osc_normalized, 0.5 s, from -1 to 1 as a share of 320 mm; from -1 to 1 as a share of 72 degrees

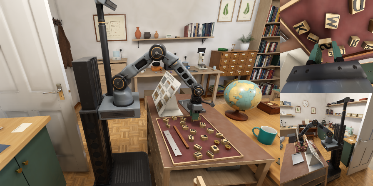R 539 -146 76, 1 -1 -100, -11 -99 1, 33. Base. Camera 153 -907 574, 3 93 -38, 100 -5 -3

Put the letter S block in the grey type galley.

[0.132, 0.378, 0.020, -0.003, -0.001, 0.522, 0.43, 0.000, 0.000, 0.000]
